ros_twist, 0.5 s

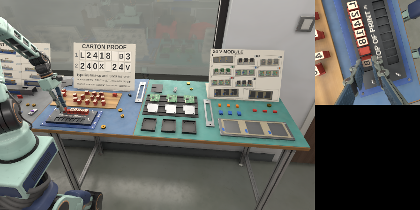R 435 56 45, -13 -24 -96, -99 1 13, 20. Base. Camera -456 -591 746, 80 10 -59, 11 -99 -2

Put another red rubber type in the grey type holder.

twist: {linear: {x: -0.008, y: -0.014, z: -0.008}, angular: {x: 0.41, y: -0.23, z: 0.00}}
gripper: {position: 0.011}
cmd_vel: {linear: {x: 0.000, y: 0.000}, angular: {z: 0.000}}
